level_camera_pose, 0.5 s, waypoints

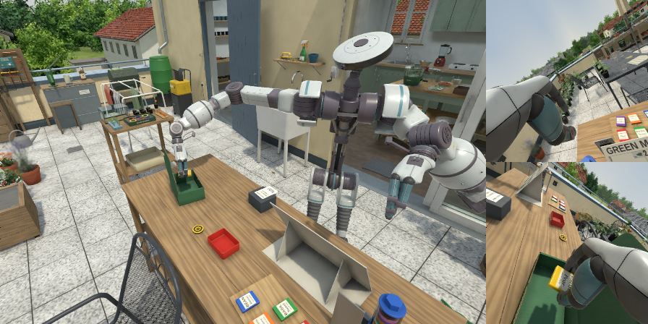R -362 779 1283, 0 100 -1, 19 -1 -98, 50, tips 21 22 153, 30 92 155, 5 93 154. L 398 467 543, -25 91 -31, 58 40 71, 23, tips 21 -28 153, 23 -88 154, 9 -54 93. Base. Camera 934, -1 49 87, 100 2 0
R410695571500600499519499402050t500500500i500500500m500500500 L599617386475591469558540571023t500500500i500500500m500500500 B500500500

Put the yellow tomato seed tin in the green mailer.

R407711574500600499519499402035t501514498i500491499m500495499 L600617386m500500501
